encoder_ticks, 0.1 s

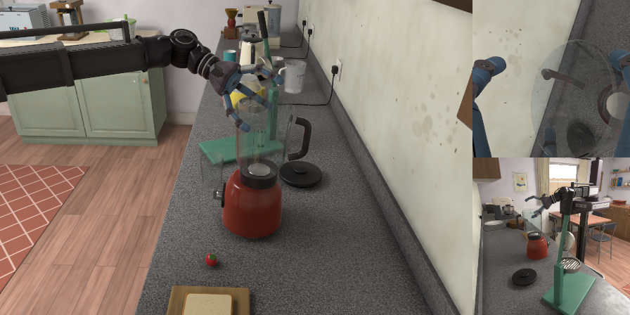R joints 68 106 140 -62 -59 -105, 180 -824 364, -51 -76 -41, 23 34 -91, 136, tips 0 -67 147, 70 38 144, -71 39 143. Torso joints 904. Camera -603 -652 692, 85 -11 -51, -13 -99 1
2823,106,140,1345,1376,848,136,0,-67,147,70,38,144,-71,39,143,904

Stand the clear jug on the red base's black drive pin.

2814,103,137,1363,1364,846,120,0,-67,147,13,26,142,-12,26,142,904
